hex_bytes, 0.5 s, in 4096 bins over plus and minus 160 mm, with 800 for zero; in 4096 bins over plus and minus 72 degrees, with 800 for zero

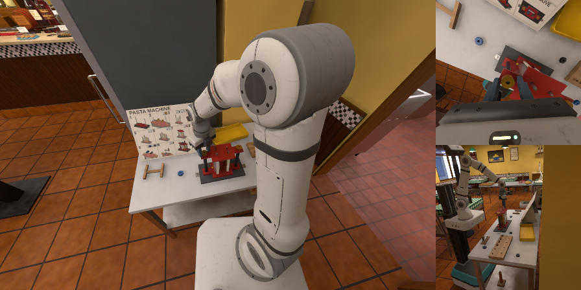R -64 528 428, 1 100 0, 72 -1 69, 38. Base. Camera 721, 0 75 66, 100 0 0

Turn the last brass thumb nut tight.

803800805800802302A77800800800
